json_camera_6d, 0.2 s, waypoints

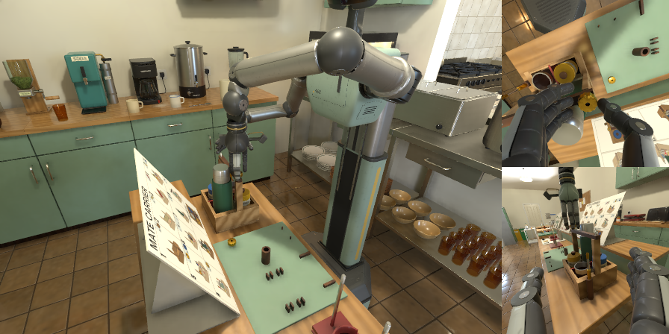R -73 -87 1187, -8 51 -86, -100 -3 7, 126, tips 0 -75 145, 23 74 147, 0 74 147, -23 74 147. L -44 15 903, 1 88 48, 0 48 -88, 36, tips 0 28 145, 23 -26 147, 0 -26 147, -23 -26 147. Base. Camera 682, 0 -88 -48
{"right": {"position": [-0.073, -0.087, 1.187], "rotation": [-0.011, -0.862, -0.506, -0.997, -0.028, 0.070], "gripper": 0.126, "thumb": [0.000, -0.075, 0.145], "index": [0.023, 0.074, 0.147], "middle": [0.000, 0.074, 0.147], "ring": [-0.023, 0.074, 0.147]}, "left": {"position": [-0.044, 0.015, 0.903], "rotation": [1.000, -0.007, 0.000, 0.003, 0.479, -0.878], "gripper": 0.036, "thumb": [0.000, 0.028, 0.145], "index": [0.023, -0.026, 0.147], "middle": [0.000, -0.026, 0.147], "ring": [-0.023, -0.026, 0.147]}, "base": [0.000, 0.000, 0.000]}

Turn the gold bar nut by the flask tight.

{"right": {"position": [-0.073, -0.087, 1.187], "rotation": [-0.011, -0.862, -0.507, -0.997, -0.029, 0.070], "gripper": 0.126, "thumb": [0.000, -0.075, 0.145], "index": [0.023, 0.074, 0.147], "middle": [0.000, 0.074, 0.147], "ring": [-0.023, 0.074, 0.147]}, "left": {"position": [-0.043, 0.016, 0.902], "rotation": [1.000, -0.005, -0.005, -0.002, 0.480, -0.877], "gripper": 0.034, "thumb": [0.000, 0.026, 0.145], "index": [0.023, -0.025, 0.147], "middle": [0.000, -0.024, 0.147], "ring": [-0.023, -0.024, 0.147]}, "base": [0.000, 0.000, 0.000]}
